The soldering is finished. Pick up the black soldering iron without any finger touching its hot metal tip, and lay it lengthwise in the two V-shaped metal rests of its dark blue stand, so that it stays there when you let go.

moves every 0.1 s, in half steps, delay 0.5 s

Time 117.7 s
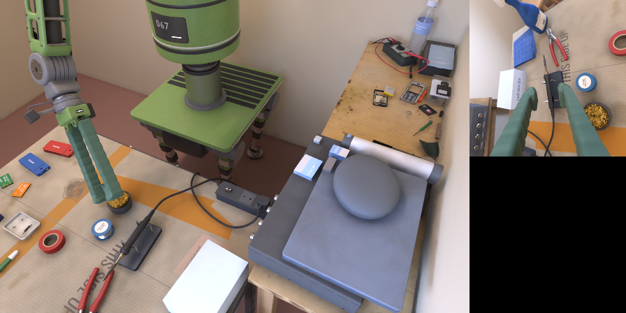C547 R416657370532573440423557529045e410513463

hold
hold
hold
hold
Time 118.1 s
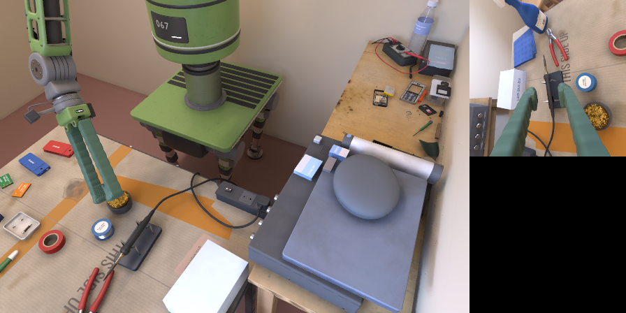C547 R416657370532573440423557529045e410513463

done
